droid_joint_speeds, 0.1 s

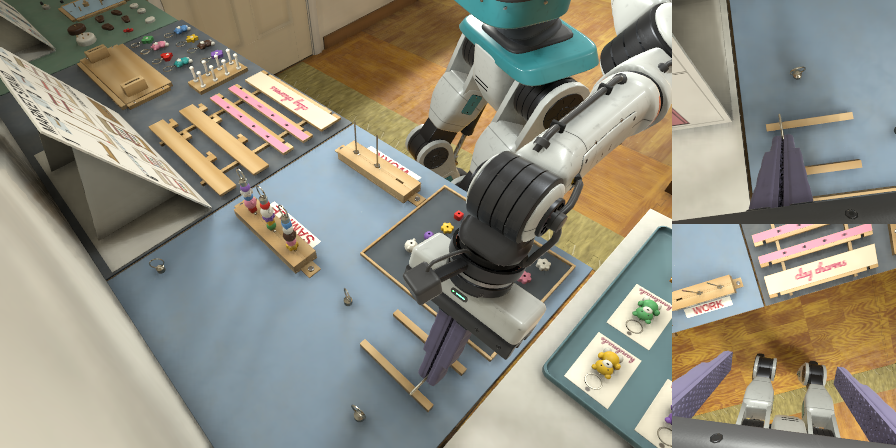R joints 105 0 -78 88 104 -102 90, 367 68 262, 0 0 -100, 0 -100 0, 128. L joints 51 60 -31 47 60 -78 0, 517 674 41, 25 12 -96, 41 -91 -1, 1. Torso joints 346. Base. Camera 649 843 565, -13 -63 -77, -95 30 -8

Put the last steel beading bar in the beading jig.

[0.00, 0.01, 0.00, 0.00, 0.00, 0.00, -0.01, 0.00, -0.97, 0.81, 0.02, 1.53, 0.48, 0.68, 1.02, 1.00, -0.001, 0.000, 0.000, 0.00]
